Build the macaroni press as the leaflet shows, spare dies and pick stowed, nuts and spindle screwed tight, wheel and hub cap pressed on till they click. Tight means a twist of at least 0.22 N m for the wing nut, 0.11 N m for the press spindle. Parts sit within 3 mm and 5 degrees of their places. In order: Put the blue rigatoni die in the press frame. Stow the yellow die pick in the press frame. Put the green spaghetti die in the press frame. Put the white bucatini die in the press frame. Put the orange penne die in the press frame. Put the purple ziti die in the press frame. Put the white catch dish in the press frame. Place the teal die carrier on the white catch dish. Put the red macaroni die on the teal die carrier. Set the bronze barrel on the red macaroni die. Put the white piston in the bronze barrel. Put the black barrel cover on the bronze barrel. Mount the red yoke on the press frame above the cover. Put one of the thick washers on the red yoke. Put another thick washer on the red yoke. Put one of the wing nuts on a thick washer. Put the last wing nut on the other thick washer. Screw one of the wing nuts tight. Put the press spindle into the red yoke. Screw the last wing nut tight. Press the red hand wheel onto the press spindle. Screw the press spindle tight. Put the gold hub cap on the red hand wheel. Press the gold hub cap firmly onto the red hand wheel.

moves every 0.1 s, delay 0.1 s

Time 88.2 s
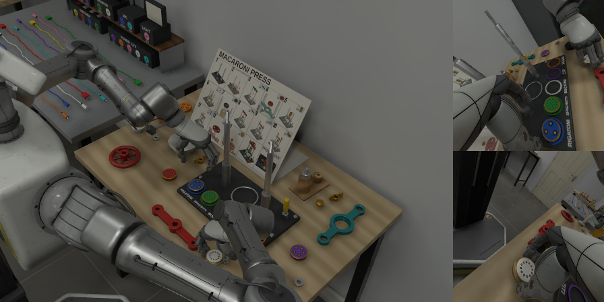C542 R499774446500600500417500556045t513519634i526580636m506580635r489543571e523690355 L481746517501600500402501522073t511494634i526404635m507405635r489456570e386696578

Ri500499500m500495500 L474484548500491501500i500498500
Rm500495500 L475486549500490501500
Rt500504500i499497500m500499500 L475486549500490501500
Rt501513498i499493498m500496498r500501498 L477488550500490500500
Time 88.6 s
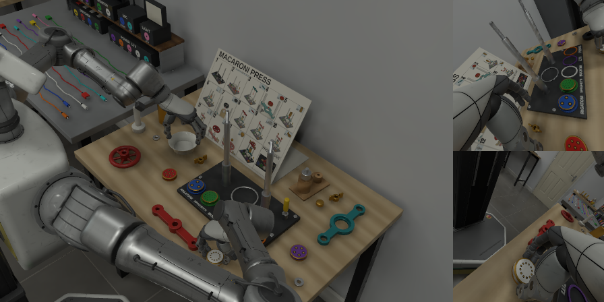C542 R499774446500600500417500556045t513517634i526578636m506577636r489543571e523690355 L471740538500600500400500508077t511496634i526403635m507402635r489457571e367688583

Rt502521496i499490498m500492497r500500497 L478489551500490500500e462479503
Rt502523495i499489497m500490496r500500497e501500501 L479492552500490501500
Rt502523496i499488498m500490497r500500497 L481493552500490500500
Rt501522496m500489497r500500497 L483495553501490500500
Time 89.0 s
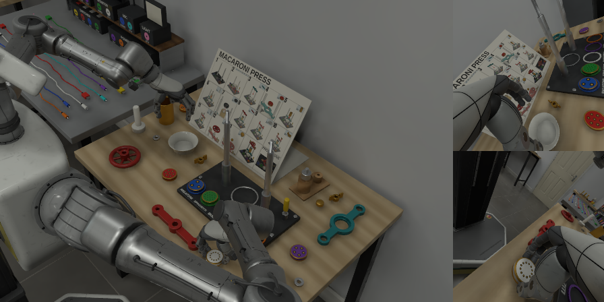C542 R499774446500600500417500556041t514520634i526577635m507577635r489543567e523690355 L462736561500600500400500493077t511496634i526403635m507402635r489457571e351680583

Rt501522496r500500497 L484498554501490500500
Rt501522496r500500497 L487499554500491500500
Rt501523496r500501497 L489502554500492500500
Rt502523495r500501497 L492507554501493500500
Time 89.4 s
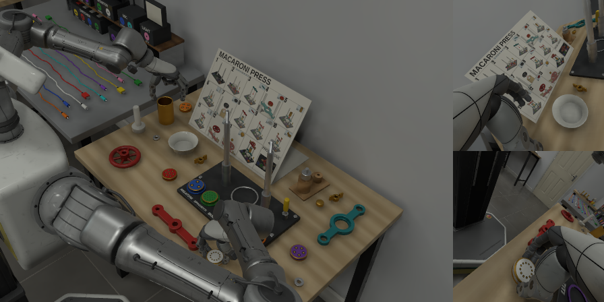C542 R499774446500600500417500556041t513519634i526576635m507576635r489544563e523690355 L457736585500600499402500480077t511496634i526403635m507402635r489457571e343677582

Rt502523495 L496511553501494500500
Rt502523495r500501498 L501517551
Rt502523495 L507523548
Rt502523495r499502499 L514530541501501500500
